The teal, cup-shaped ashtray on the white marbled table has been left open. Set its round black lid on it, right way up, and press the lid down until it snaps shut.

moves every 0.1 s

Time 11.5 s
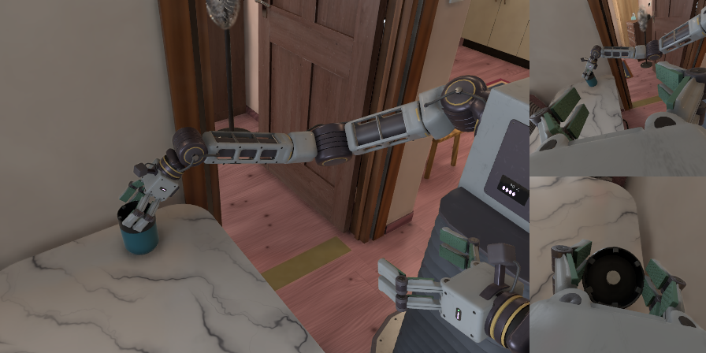C537 R415686456434571475464500593087e544666508 L555625366452523584586497550112e653683318

R502499500
R502495500
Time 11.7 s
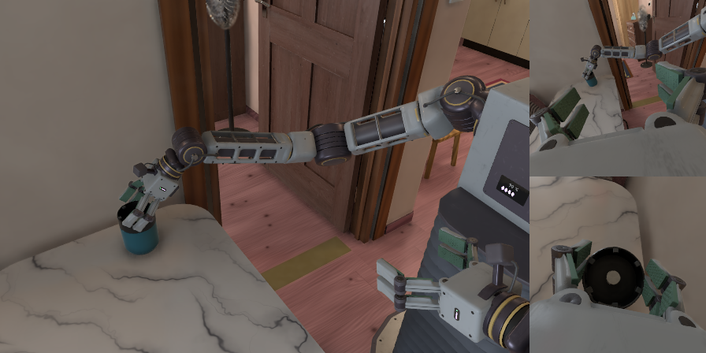C537 R414686456434571475464500593087e544665508 L555625366452523584586497550112e653683318

R502492500
hold
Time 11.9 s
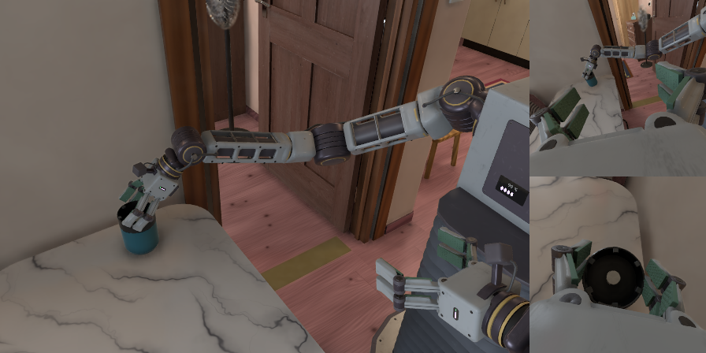C537 R414686456435572475464500593087e544665508 L555625366452523584586497550112e654683318

hold
hold
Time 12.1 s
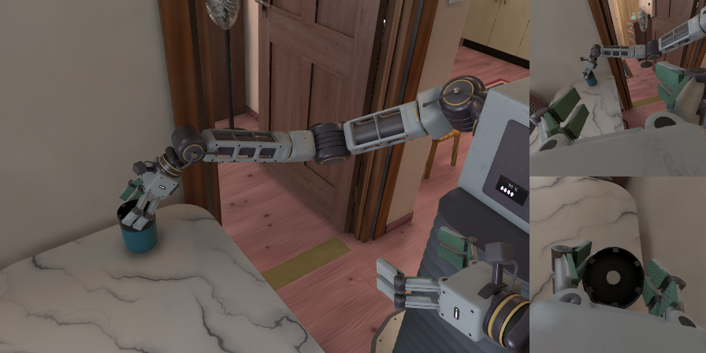C537 R415685456435571475464500593087e544665508 L555625366452523584586497551112e654683318

hold
R501499499
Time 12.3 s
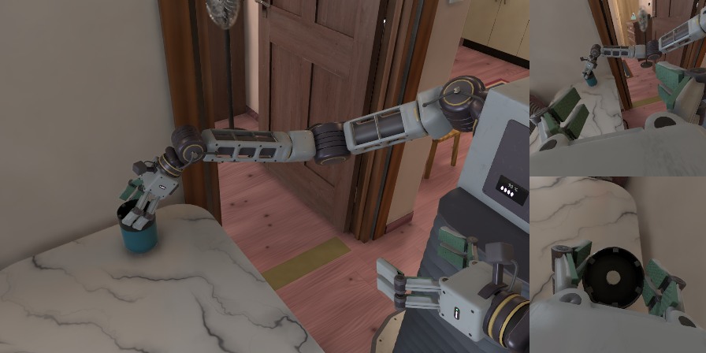C537 R415685456435571475464500593087e544665508 L555625366452523584586497551112e654683318

R502500499
R502501500
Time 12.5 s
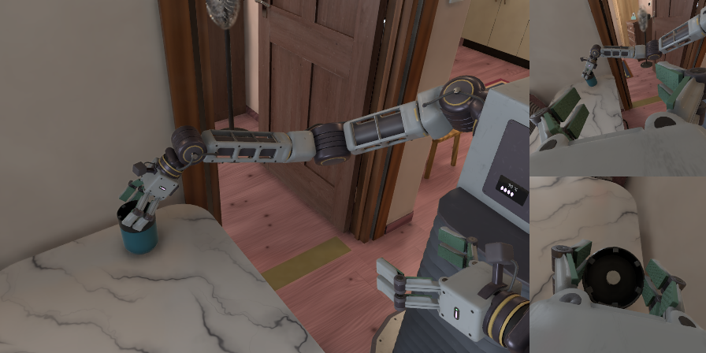C537 R415686456435571475464500593087e544665508 L555625366452523584586497551112e654683318

R502501500500499500525
hold
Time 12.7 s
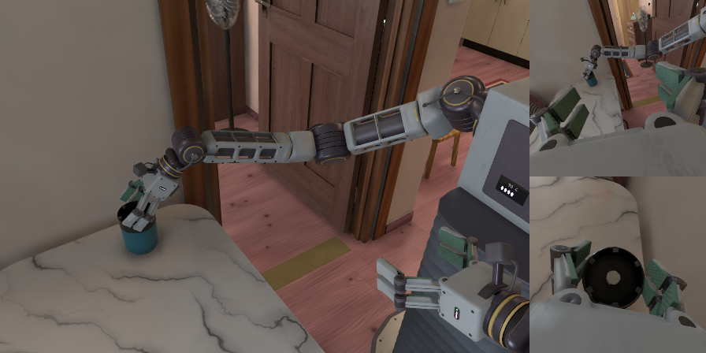C537 R415686456435571475464500593094e544665508 L555625366452523584586497551112e654683318

R501499500500500500500
hold
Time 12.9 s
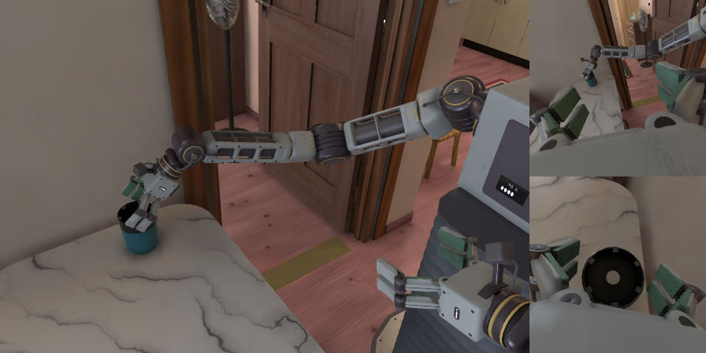C537 R414686456435571475464500593112e544665508 L555625366452523584586497551112e654683318

R502498499
R503493500
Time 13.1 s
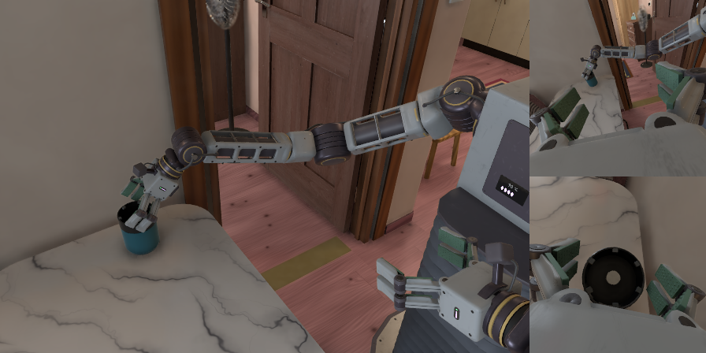C537 R415686456435571475464500593112e544665508 L555625366452523584586497551112e654683318

R505486501
R509473503e499497502
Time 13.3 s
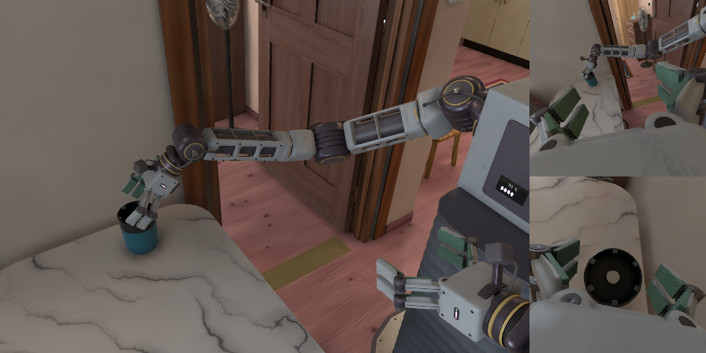C537 R415683456435571475464500593112e544665509 L555625366452523584586497550112e654683318

R514464504e499496505
R519457506e500494510
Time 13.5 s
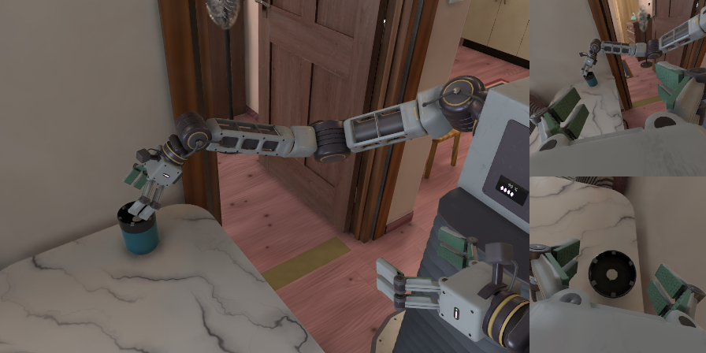C537 R418675457435571475464500593112e544664511 L555625366452523584586497550112e654683318

R522457507e501493513
R522462507e501494512
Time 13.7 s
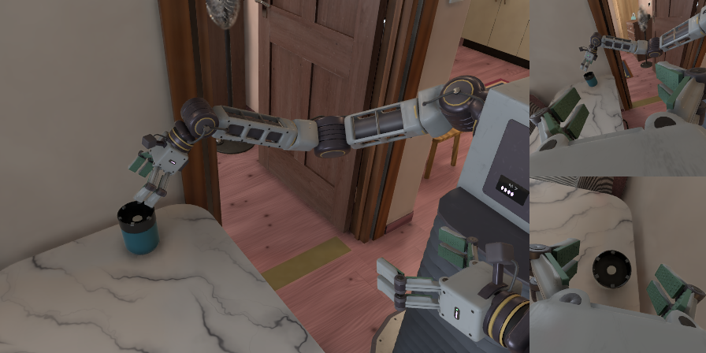C537 R423666459434571475464500593112e545663514 L555625366452523584586497550112e654682318

R519470506
R514479504
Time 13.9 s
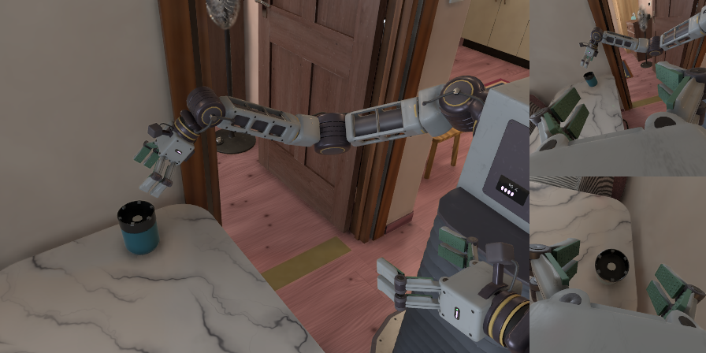C537 R426661460434571475464500593112e546662517 L555625366452523584586497550112e654683318

R509487502
R505493501
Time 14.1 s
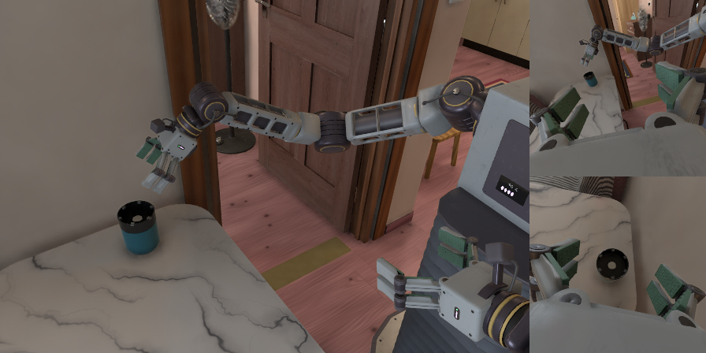C537 R428659461435571475464500593112e546662518 L555625366452523584586497550112e654683318

hold
hold
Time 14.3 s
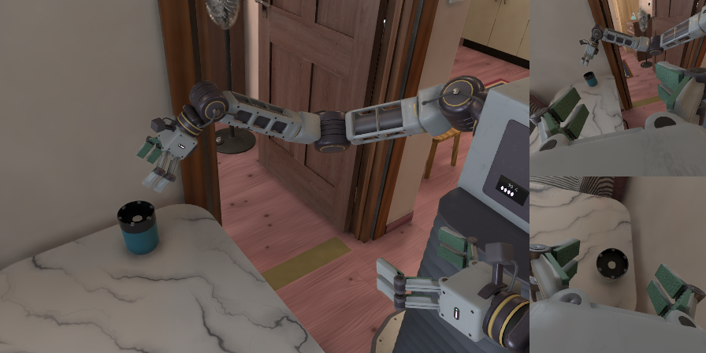C537 R428659461435571475464500593112e546662519 L555625366452523584586497550112e654683318

hold
hold
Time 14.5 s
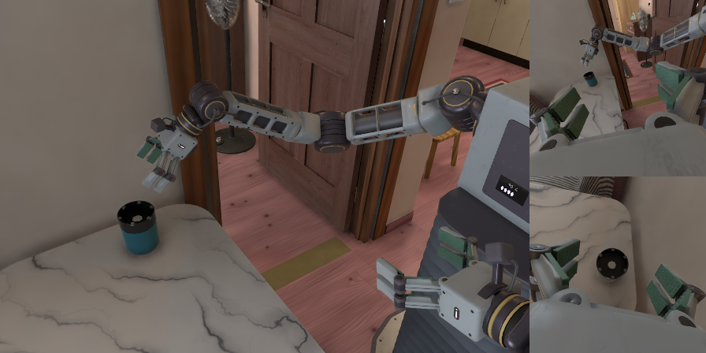C537 R428659461435571475464500593112e546662519 L555625366452523584586497550112e654683318

hold
hold
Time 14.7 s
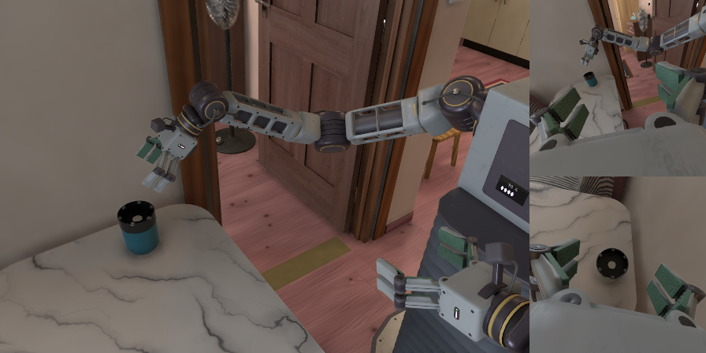C537 R428659461435571475464500593112e546662519 L555625366452523584586497550112e654683318

hold
hold
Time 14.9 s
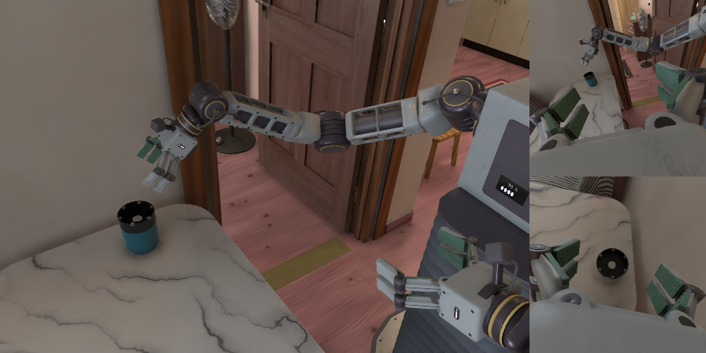C537 R428659461435571475464500593112e546662519 L555625366452523584586497550112e654683318

done
